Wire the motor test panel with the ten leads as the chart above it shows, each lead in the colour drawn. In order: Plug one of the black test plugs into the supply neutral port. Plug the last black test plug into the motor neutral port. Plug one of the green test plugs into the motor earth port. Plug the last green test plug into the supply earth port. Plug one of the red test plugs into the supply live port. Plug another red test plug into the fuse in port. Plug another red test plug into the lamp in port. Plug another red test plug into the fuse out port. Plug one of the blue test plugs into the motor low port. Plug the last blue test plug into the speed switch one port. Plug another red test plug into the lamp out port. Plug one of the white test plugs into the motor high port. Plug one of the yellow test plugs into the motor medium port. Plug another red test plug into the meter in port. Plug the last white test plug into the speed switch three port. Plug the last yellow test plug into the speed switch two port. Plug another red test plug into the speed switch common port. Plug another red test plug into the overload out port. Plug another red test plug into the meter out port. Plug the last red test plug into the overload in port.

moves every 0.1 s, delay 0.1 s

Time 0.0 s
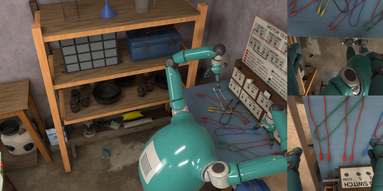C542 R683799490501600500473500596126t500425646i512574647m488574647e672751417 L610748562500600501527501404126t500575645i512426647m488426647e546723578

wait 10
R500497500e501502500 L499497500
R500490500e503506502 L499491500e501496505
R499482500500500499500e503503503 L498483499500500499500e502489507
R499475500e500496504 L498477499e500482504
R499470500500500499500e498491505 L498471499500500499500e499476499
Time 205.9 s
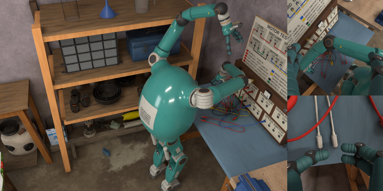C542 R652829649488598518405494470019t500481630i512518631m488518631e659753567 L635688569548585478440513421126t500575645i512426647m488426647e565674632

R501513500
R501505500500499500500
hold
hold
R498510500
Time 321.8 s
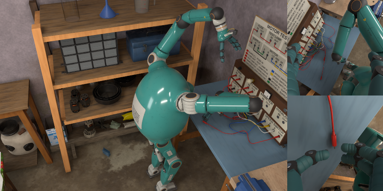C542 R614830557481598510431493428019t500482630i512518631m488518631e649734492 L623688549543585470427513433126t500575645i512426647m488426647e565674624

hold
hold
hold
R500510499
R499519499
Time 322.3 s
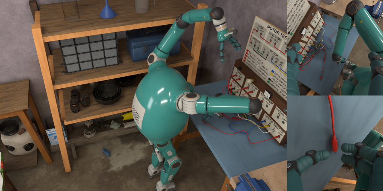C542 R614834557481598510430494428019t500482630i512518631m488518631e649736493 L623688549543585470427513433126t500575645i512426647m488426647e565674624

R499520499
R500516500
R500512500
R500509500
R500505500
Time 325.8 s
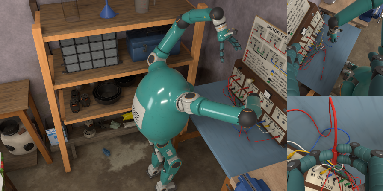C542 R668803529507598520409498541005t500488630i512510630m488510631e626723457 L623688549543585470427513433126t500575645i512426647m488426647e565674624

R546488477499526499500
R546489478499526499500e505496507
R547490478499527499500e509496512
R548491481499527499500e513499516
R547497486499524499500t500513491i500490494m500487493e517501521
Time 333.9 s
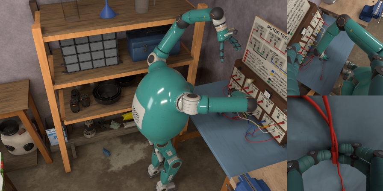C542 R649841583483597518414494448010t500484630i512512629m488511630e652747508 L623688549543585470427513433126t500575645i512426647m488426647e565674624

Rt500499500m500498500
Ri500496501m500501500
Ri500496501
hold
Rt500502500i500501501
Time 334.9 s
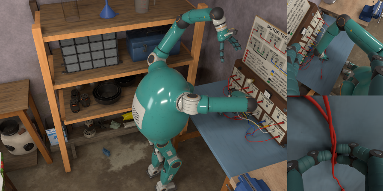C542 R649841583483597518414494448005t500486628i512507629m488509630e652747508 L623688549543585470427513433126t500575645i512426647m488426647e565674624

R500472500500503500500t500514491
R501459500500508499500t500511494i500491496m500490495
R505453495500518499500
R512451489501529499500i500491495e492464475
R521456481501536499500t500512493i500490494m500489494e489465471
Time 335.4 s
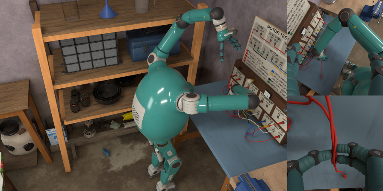C542 R651823581488597521406496466005t500486629i512507631m488509631e650732500 L623688549543585470427513433126t500575645i512426647m488426647e565674624

R529465475500538499500t500514492i500489494m500488494e488473471
R535472471500538499500t500515491i500488493m500487493e488480472
R538477469500538499500t500516489i500486491m500485491e488484475
R539479469500538499500t500517489e489486480
R540478469499538498500
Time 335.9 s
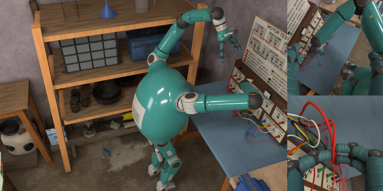C542 R669806567507597524406498535004t500486629i512507631m488509631e643721486 L623688549543585470427513433126t500575645i512426647m488426647e565674624

R540481470498538498500
R542481472499538498500t500514491i500488493m500487493
R543487478499536499500t500512493i500489494m500488494
R543496487498531499500e506498519
R536504497498521499500t500514492i500489493m500488493
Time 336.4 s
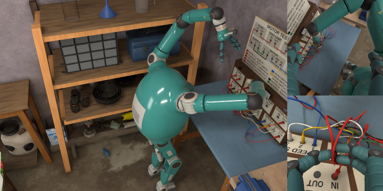C542 R689797553522597514445501583004t500486630i512507631m488509631e641718483 L623688549543585470427513433126t500575645i512426647m488426647e565674624

R527506503500510499500t500515490i500487492m500487492
R516506504t500517489i500486491m500485491
Rt500517488
R501501500
hold
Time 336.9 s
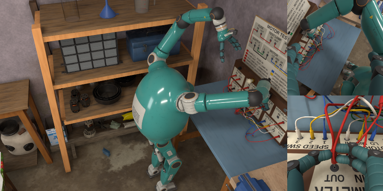C542 R702799553524597508462502592004t500486630i512507631m488509631e645720491 L623688549543585470427513433126t500575645i512426647m488426647e565674624

hold
hold
R501499502500503502500
R502498504500505503500
R504499504500504502500
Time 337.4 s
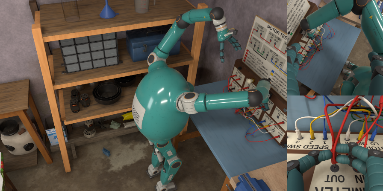C542 R702799554523597508464501593004t500486630i512507631m488509631e645721493 L623688549543585470427513433126t500575645i512426647m488426647e565674624

R506500503
R507500502
R507500502
R509500503
R511500504
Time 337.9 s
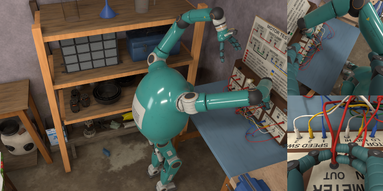C542 R704799555522597507467501594004t500486630i512507631m488509631e646722496 L623688549543585470427513433126t500575645i512426647m488426647e565674624

R512500504
R514499504
R514499504
R514500504
R514500504
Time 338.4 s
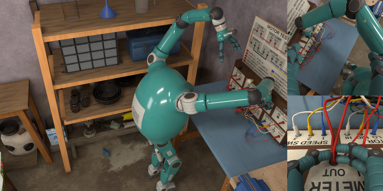C542 R707799555521598506467501594004t500486630i512507631m488508631e647724498 L622688548543585470427513433126t500575645i512426647m488426647e565674624

hold
R509500502
R504500501e498495499
R504500501
hold
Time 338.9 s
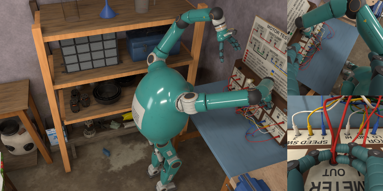C542 R707799556522597507467501594004t500486630i512507631m488508631e647722497 L623688549543585470427513433126t500575645i512426647m488426647e565674624

hold
hold
R502500501500500500500
R500500500t500512492i500492494m500491494
Rt500502498i500503498m500502498
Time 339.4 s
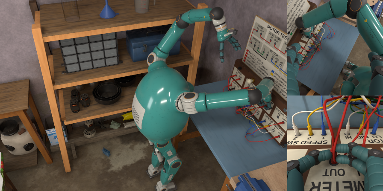C542 R707799556522597507467501594004t500486630i512507631m488508631e647723497 L623688549543585470427513433126t500575645i512426647m488426647e565674624

R500499500t500494501i500511499m500510499
R496494499t500492501i500512500m500511499
R491488498t500492501i500510500m500510500
R485483495t500497499i500504500
R479481493500499500500t500500499i500501500m500503500
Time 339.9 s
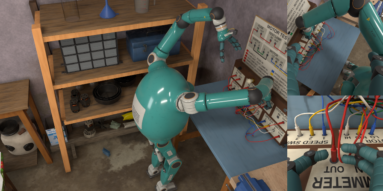C542 R704796555522597507467501594023t500479630i512519630m488520630e646721495 L623688549543585470427513433126t500575645i512426647m488426647e565674624

R475483491500495500500
R472487490500490500500m500499500
R470490489499487501500m500498500e487490475
R470490490500487501500e487491477
R470491490500487501500
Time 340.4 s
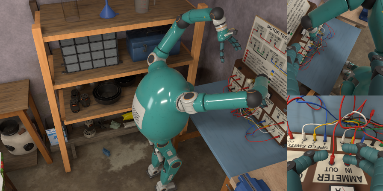C542 R688788549521597511451501587023t500480629i512519630m488520630e638714481 L623689549543585470427513433126t500575645i512426647m488426647e565674624

R472490490500487500500
R475493491500489500500
R480495493500492501500
R489497496500495501500
hold
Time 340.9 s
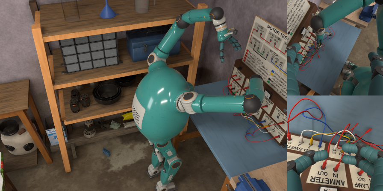C542 R677784545519597514437501578023t500480629i512519630m488520630e633713472 L623688549543585470427513433126t500575645i512426647m488426647e565674624

hold
hold
R491505505
R482510510499498500500t500502499i500499500m500498500
R474516517497488503500t500502500i500498500
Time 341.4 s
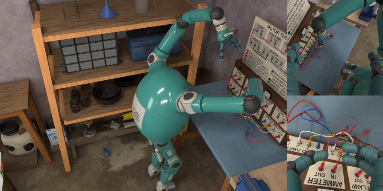C542 R674785547518597514436501577023t500480629i512519630m488520630e633713472 L623688549543585470427513433126t500575645i512426647m488426647e565674624

R470520523495477506500t500503499m500498499e512500522
R470524530492466508500t500501501m500499501e518502535
R474527535490459508500t500501500i500498500m500498500e523506548
R480529540488457507500t500499501i500500501m500501501e524511559
R486529542487456505500m500501500e522517567
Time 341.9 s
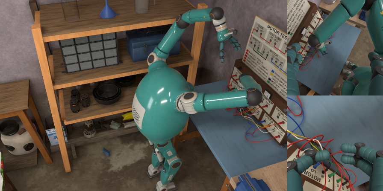C542 R658800563500600503403499524018t500482629i512517630m488517630e644716493 L623689549543585470427513433126t500575645i512426647m488426647e565674624

R492526545487455502500m500501500e514517571
R497529544486456500500e508520574
R506526544487456497500e501521571
R513528542487456495500e496524565
R516532532489457493500e493523551
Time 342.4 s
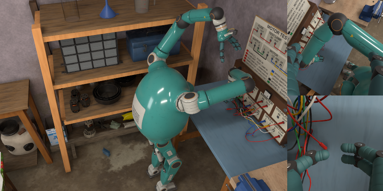C542 R659814586509597478416496446019t500481630i512517631m488518630e647727531 L623688549543585470427513433126t500575645i512426647m488426647e565674624

R515536520491462492500e493521535
R510533508495476495500
R505527501
R503515498
R502505499
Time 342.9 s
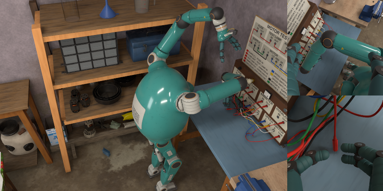C542 R664829591523594476440494420019t500481630i512517631m488518630e645737541 L623688549543585470427513433126t500575645i512426647m488426647e565674624

hold
hold
R503509496500500499500
R505518492
R505520492500500499500
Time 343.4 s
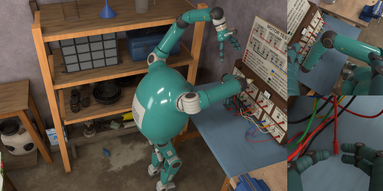C542 R665833590524594476440495420019t500481630i512517631m488518630e646739540 L623688549543585470427513433126t500575645i512426647m488426647e565674624

R505515495
R503511497
R502507498
R501504499
hold
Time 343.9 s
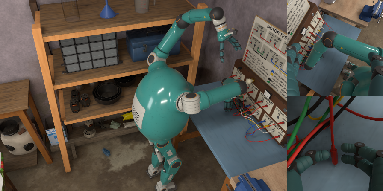C542 R667838588525594476440495420019t500481630i512517631m488518630e646742540 L623688549543585470427513433126t500575645i512426647m488426647e565674624

hold
hold
R500500500
R500501500
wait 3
Rt500505500i500495500m500495500
hold
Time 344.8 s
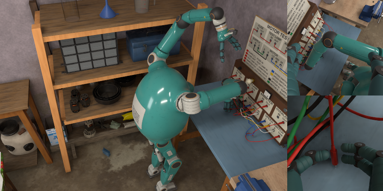C542 R667838588525594476440495420017t500482630i512517631m488517630e646743540 L623688549543585470427513433126t500575645i512426647m488426647e565674624

Rt500505500i500494500m500495500
Rt500504500i500494500m500495500
Ri500494500m500495500
Rt500499499i500499499m500500499
Rt500506496i500494496m500494497
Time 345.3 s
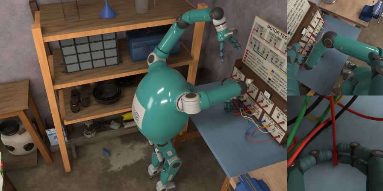C542 R667838588525594476440495420008t500486630i512510632m488512631e646743540 L623688549543585470427513433126t500575645i512426647m488426647e565674624

Rt500513491i500489493m500490494
Rt500517489i500486492m500486493
Rm500487493
R501495499
R501486499e500487498
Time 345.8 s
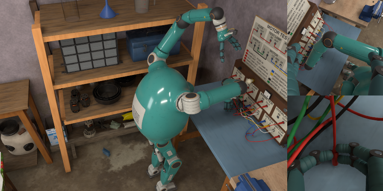C542 R667838588525594476440495420004t500488629i512509630m488511630e646743540 L623688549543585470427513433126t500575645i512426647m488426647e565674624

R500473500501504501500m500487493e500480496
R501462499502510502500e500477491
R504456493503518503500e501477484
R508457484505528504500e503478475
R513464472507534504500e506482465
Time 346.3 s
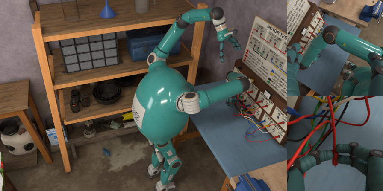C542 R668820586517595475426496433004t500488629i512509630m488511630e646733536 L623688549543585470427513433126t500575645i512426647m488426647e565674624

R518475461507535504500e506487455
R519482454507535503500e504489449
R518484451508536501500e501490446
R516484451508536500500e497490445
R516484451508535500500e493490445
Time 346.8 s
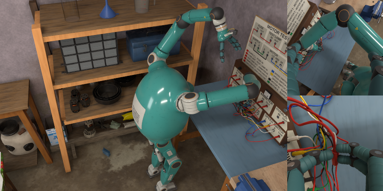C542 R677807561499599486400498499004t500488629i512509630m488511630e648724505 L623688549543585470427513433126t500575645i512426647m488426647e565674624

R516485451508535499500e489491447
R516485451507535497500
R518483453507535496500
R520486453506535496500
R526487459505535495500e485496470
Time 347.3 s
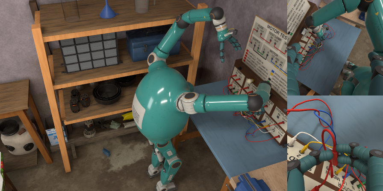C542 R685800538499600501416499555004t500488629i512509630m488511630e642721483 L623688549543585470427513433126t500575645i512426647m488426647e565674624

R534489466504535493500e490496483
R539494477503532493500e498500496
R539502490502527494500e507505510
R534508501501519496500e511507518
R525508505
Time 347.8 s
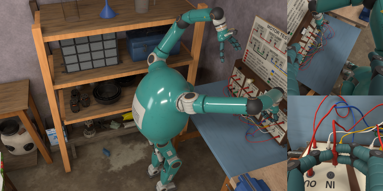C542 R706797526513599504461501592004t500488629i512509630m488511630e641722479 L623688549543585470427513433126t500575645i512426647m488426647e565674624

R514508504500502499500
hold
hold
hold
R500500500
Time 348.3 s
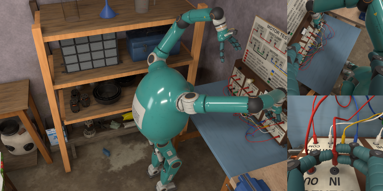C542 R709799527514599504463501593004t500488629i512509630m488511630e642723482 L623688549543585470427513433126t500575645i512426647m488426647e565674624

hold
R502499501501501500500
R503499501501503500500
R504499501
R506500502
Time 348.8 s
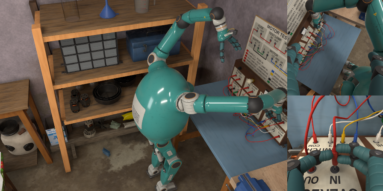C542 R710799527514599505466500594004t500488629i512509630m488510630e643724483 L623688549543585470427513433126t500575645i512426647m488426647e565674624

R507500502
R507500502
R507500503
R510500504
R512500504
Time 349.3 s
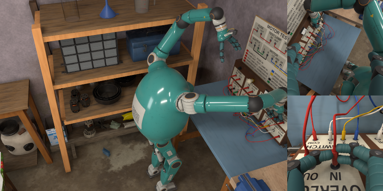C542 R714799528513599504466501594004t500488629i512509630m488510630e645725486 L623688549543585470427513433126t500575645i512426647m488426647e565674624

R513500504501500499500
R514499505
R512499504
R512499504
hold
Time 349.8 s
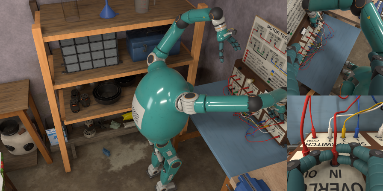C542 R715800529513599505466500594004t500488629i512509630m488510630e646727488 L622688548543585470427513433126t500575645i512426647m488426647e565674624

R508499502
R504499501
R503499501
hold
hold
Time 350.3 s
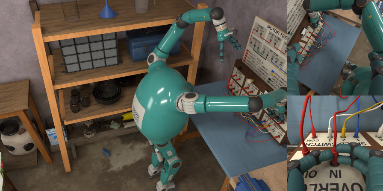C542 R715800529514599505466500594004t500488629i512509630m488510630e645726487 L623688549543585470427513433126t500575645i512426647m488426647e565674624

R501499501
R499499500t500509494i500493495m500493496
R499499500t500496499i500507499m500506499
R498498500t500485502i500515500m500516501e499495501
R493492499t500482502i500514500m500517501
R487485497i500514501m500513501
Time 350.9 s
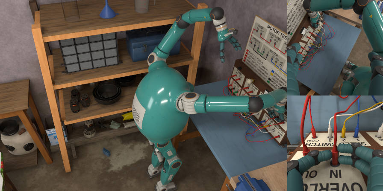C542 R715799528514599505466500594014t500484629i512515630m488516630e645725486 L623688549543585470427513433126t500575645i512426647m488426647e565674624

R478480494m500506500
R469477494t500498500i500504500m500502500
R460478496501501500500
R454482500t500501499e478486471
R452486506502501500500e479487476
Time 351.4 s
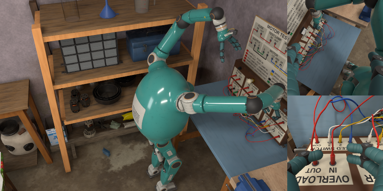C542 R698788527515599506467499594041t500470630i512528631m488528631e634716472 L623688549543585470427513433126t500575645i512426647m488426647e565674624

R454488513
R459491523502501501500
R464496533502502501500
R468497540
R470496540501501500500e506487520
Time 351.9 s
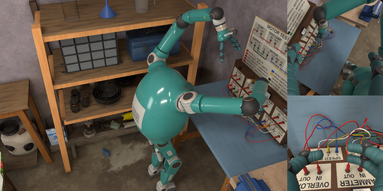C542 R676783538516598509469496595040t500471629i512528631m488528631e631712470 L623688549543585470427513433126t500575645i512426647m488426647e565674624

R472496537502501500500
R475497532502501500500
R481498524
R487499517501500500500
R494500509
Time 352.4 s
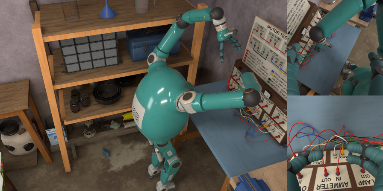C542 R664781555517598511470495595040t500471629i512528631m488528631e634707479 L623688549543585470427513433126t500575645i512426647m488426647e565674624

R498500503
hold
hold
hold
hold
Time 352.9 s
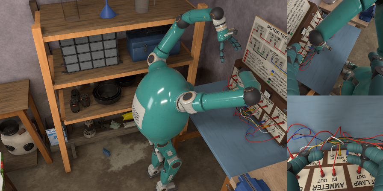C542 R662781557517598512470494595040t500471629i512528631m488528631e634707480 L623688549543585470427513433126t500575645i512426647m488426647e565674624

hold
hold
hold
hold
hold
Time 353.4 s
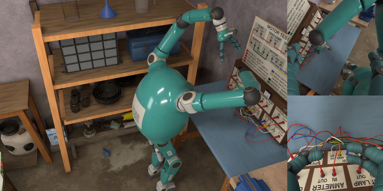C542 R662781557517598512470494595040t500471629i512528631m488528631e634707480 L623688549543585470427513433126t500575645i512426647m488426647e565674624

done
